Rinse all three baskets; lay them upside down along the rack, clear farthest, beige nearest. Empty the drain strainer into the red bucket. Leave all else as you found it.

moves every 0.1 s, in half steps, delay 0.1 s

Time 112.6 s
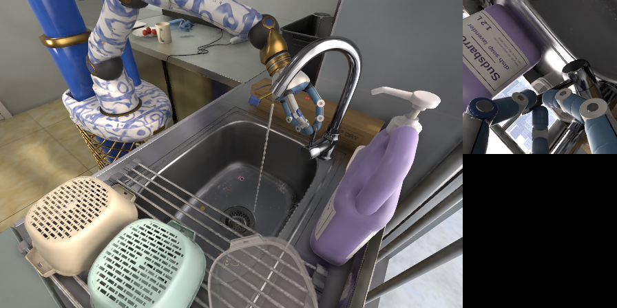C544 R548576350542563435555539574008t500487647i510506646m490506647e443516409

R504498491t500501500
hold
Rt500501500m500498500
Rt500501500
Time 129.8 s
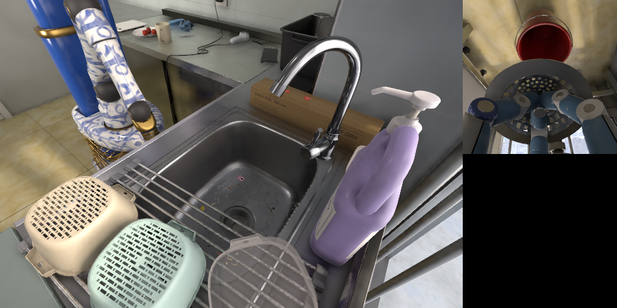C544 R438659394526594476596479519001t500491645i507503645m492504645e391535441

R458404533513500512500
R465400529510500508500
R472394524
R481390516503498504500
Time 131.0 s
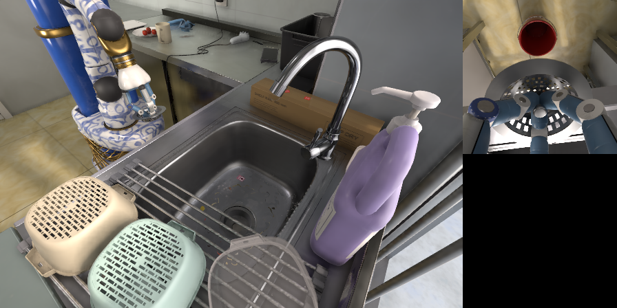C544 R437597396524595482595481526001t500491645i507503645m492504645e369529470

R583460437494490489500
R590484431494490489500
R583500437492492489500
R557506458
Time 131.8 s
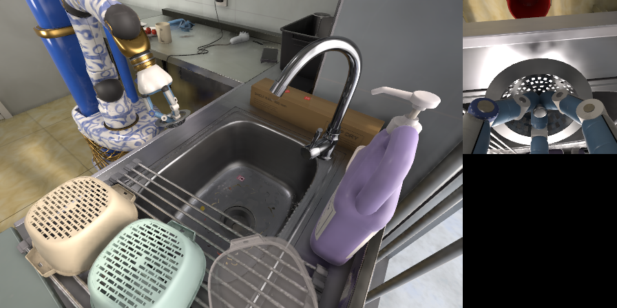C544 R459591379533592480590474534001t500491645i507503645m492504645e383531452

B505500500
Ri494497497 B515499500
B526498500
B535498500
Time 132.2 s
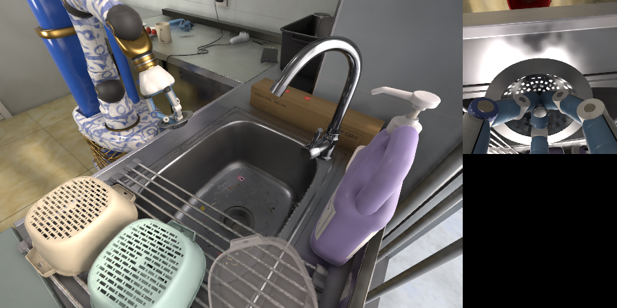C544 R462591377534592480590474534002t500491645i508504645m492504645e385531450

B541498500
B543498501
B543498501
B539498500
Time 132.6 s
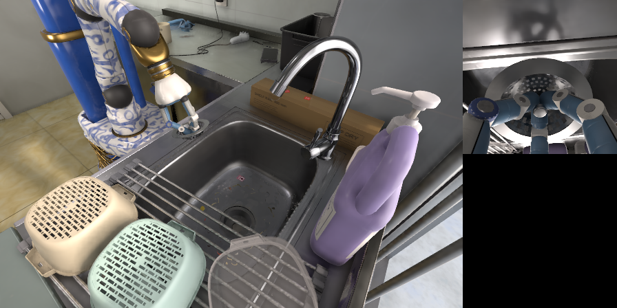C544 R473591367534592480590474534002t500491645i508504645m492504645e397531440

B531498500
B522498500
B511499500
hold
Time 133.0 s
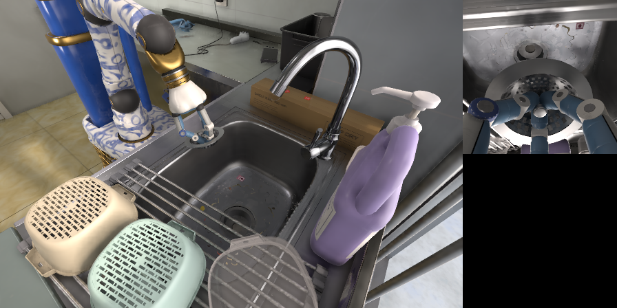C544 R484591358534592480590474534002t500491645i508504645m492504645e407531431

hold
hold
hold
hold
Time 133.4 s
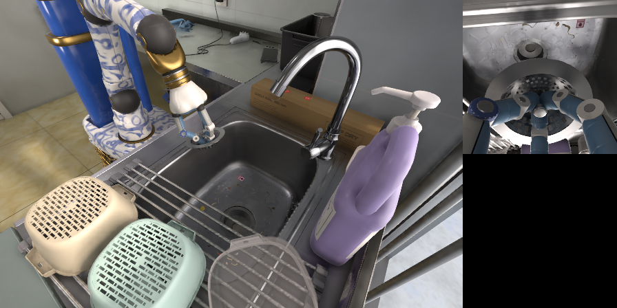C544 R484591358534592480590474534002t500491645i508504645m492504645e408531431

R530526478502486508500
R561552457503472516500
R577572446505464517500
R570570450503464516500t500506497i492496495m509495494
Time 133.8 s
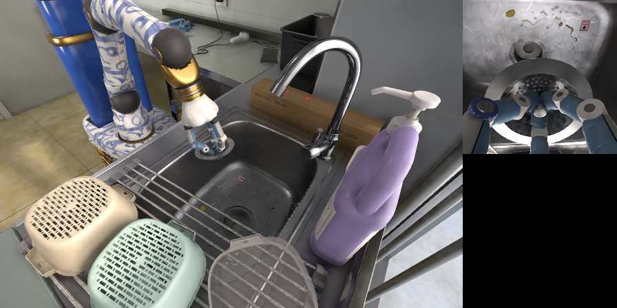C544 R492598352529595486587480545002t500491645i508504645m492504645e415534422

R562576453503464516500t500507497i491495495m511495494
R553584457503464514500t500507496i490495494m511494493
R538592464502466512500
R524600469502466512500
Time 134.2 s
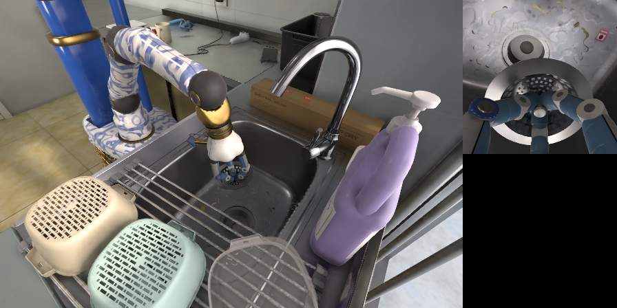C544 R504615343520598496574487566001t500491645i507504645m492504645e431549404

R515608475502464512500
R510610476502464510500
R508612478502466510500
R506610480502468510500
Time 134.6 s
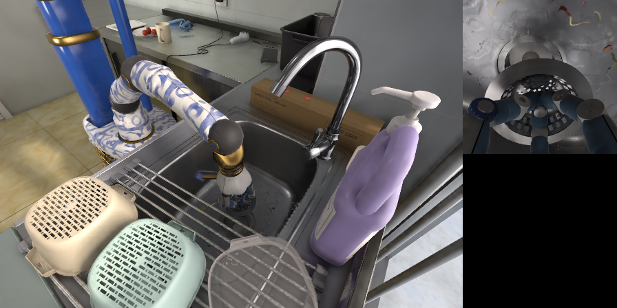C544 R506637338512599503555491583001t500491645i507504645m492504645e440564393

R504592489501480506500
R501576496
R500552498
R500534500
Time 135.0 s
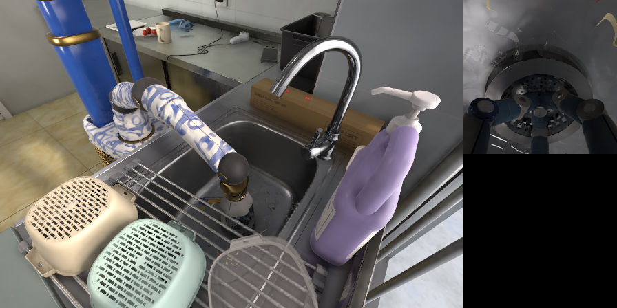C544 R507655336507600505545492589001t500491645i507504645m492504645e445576388

R500518500
R500508500t500504498i494497497m507496496
hold
R500500500
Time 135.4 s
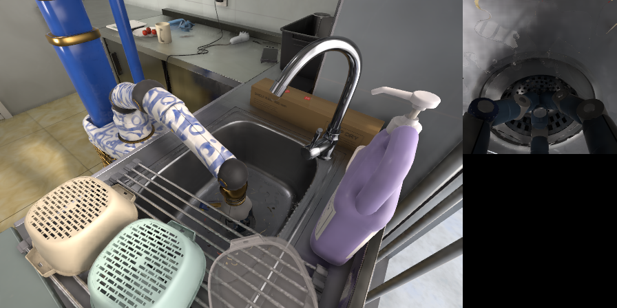C544 R507660336508600505545492589002t500491645i507504645m492504645e445577387

hold
hold
Rt500503499i495498498m505497497
Rt500501499i498499499m502499499
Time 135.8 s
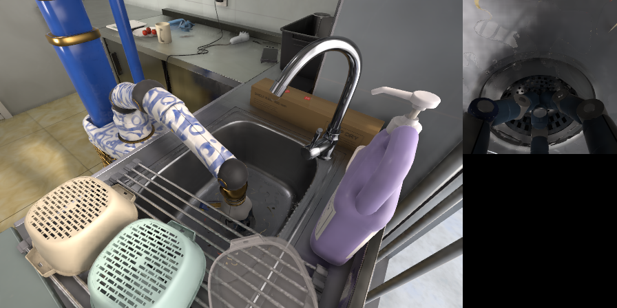C544 R507660336508600505545492589002t500491645i508504645m492504645e445577387

R500498500t500499500i501500500m499500500
Rt500499500i501501500m499501500
Rt500498500i502501500m499501500
Rt500498500i502501500m498501500
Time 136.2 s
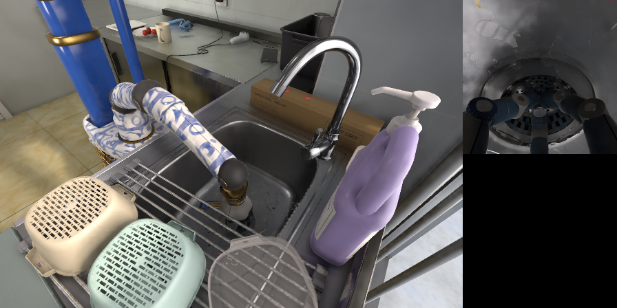C544 R507660336508600505545492589005t500489645i509504646m490505646e445577387

Rt500495500i505503500m495503500
Rt500495501i505504501
Rt500496501i505504501m496503501
Rt500497501m497502501
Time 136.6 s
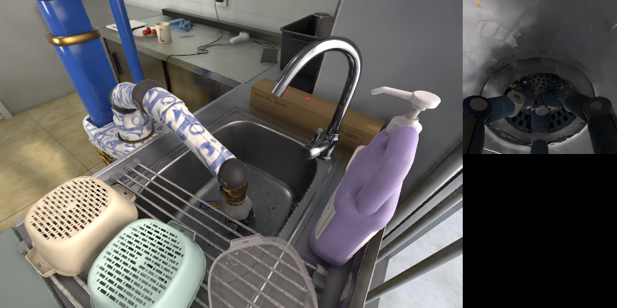C544 R507660336508600505545492589015t500484646i513507646m486507646e445577387

Ri503502501
R500496500i504502501
R500488500
R500470500i504502501
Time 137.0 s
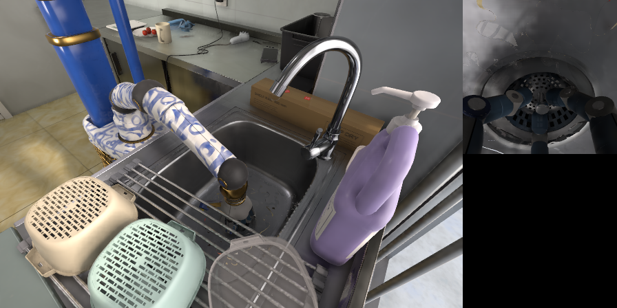C544 R507659336508600505545492589019t500482646i515509646m485509646e445577387

R500450500i501501500
R498428500
R498416500i499499500
R500440500
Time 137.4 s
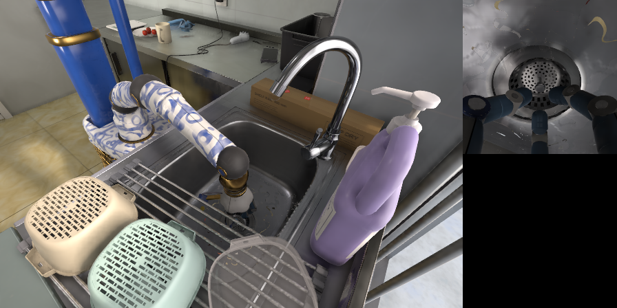C544 R507647336508600505546492589021t500482646i517510647m484509647e444574388

hold
hold
hold
hold
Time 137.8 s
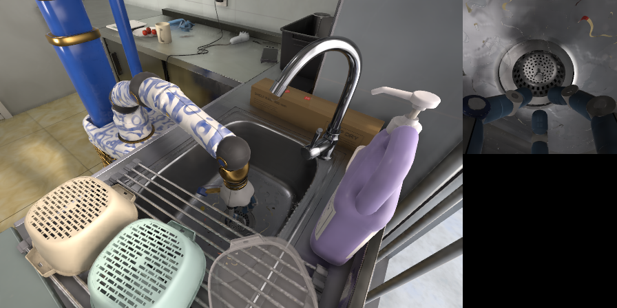C544 R507642336508600505546492589020t500482646i516509647m484509647e444573389

hold
R497480505499514496500t500494500i505503500m495503500
R496462511497528494500t500488500i510506500m490506500
R492452514495536493500t500484500i514508500m486508500
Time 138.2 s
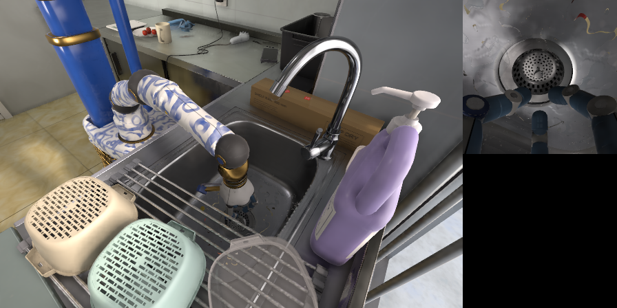C544 R507640336510599504551492586025t500479646i518510647m482510647e443571390

R494454511497536494500t500482500i516509500m484509500
R494454511497538494500t500484500i515509500m485509500
R496454513497536494500t500489500
R494454513495536493500m494504500
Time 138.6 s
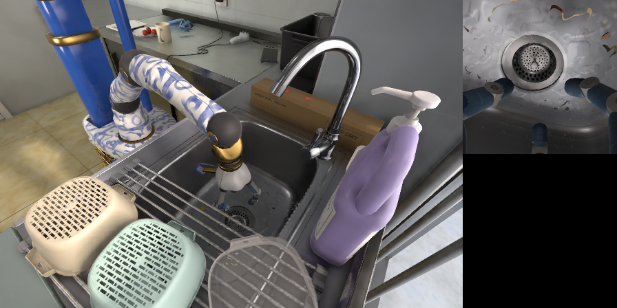C544 R506630339514599497572492569065t500458646i535520647m465520647e439560396

R494454511496536493500
R492452514496534493500
R489450518494530491500
R482446524492526489500
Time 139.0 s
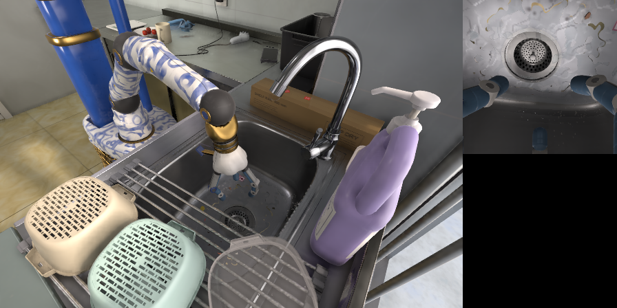C544 R505620341518598489586489549073t500455646i539522647m462522647e435552403

R479442529492522489500
R474436534489518488500
R467432539489516484500
R462426544486510482500
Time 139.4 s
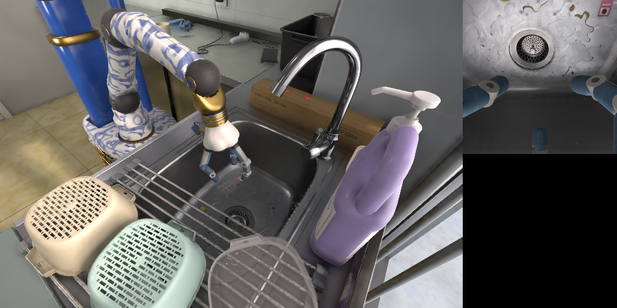C544 R500608347525594479592484537073t500455646i539522647m461523647e427541414

R459424549484504483500
R454422554484502481500
R452420556484502481500
R452420554482500481500
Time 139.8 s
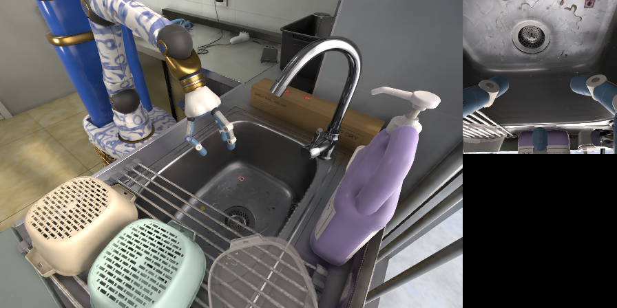C544 R491592357537587467590475535073t500455646i539522647m461523647e411531431

R453424552482500483500
R470454532490500490500
R490484512497500496500
hold
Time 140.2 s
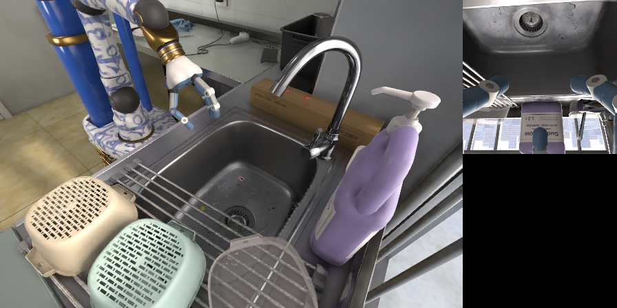C544 R484579366546579458587469538073t500455646i539522647m461523647e395529446

hold
hold
hold
hold
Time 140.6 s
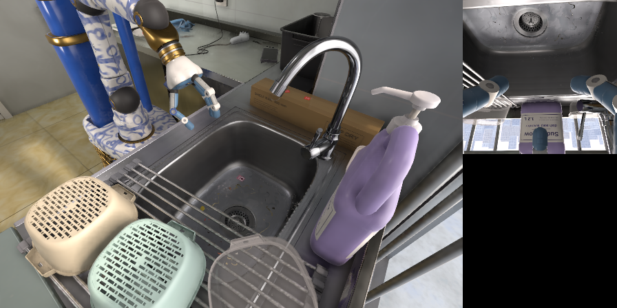C544 R484579366546579459587469538073t500455646i539522647m461523647e395529446

hold
hold
hold
hold
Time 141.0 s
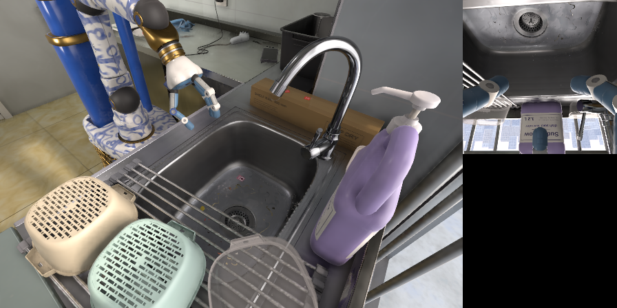C544 R484579366546579459587469538073t500455646i539522647m461523647e395529446

hold
hold
hold
hold
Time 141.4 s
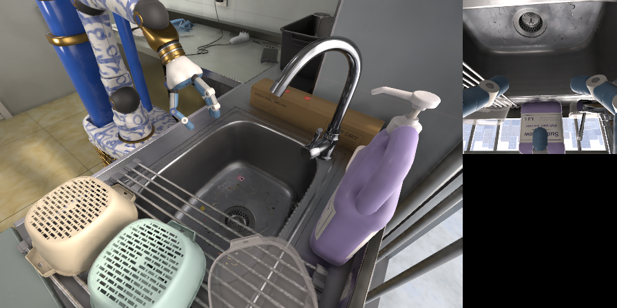C544 R484579366546579459587469538073t500455646i539522647m461523647e395529446

hold
hold
hold
hold
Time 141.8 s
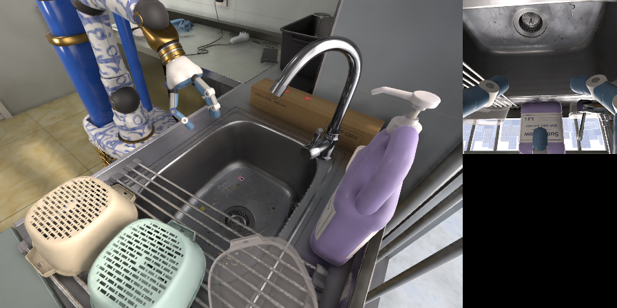C544 R484579366546579459587469538073t500455646i539522647m461523647e395529446

done
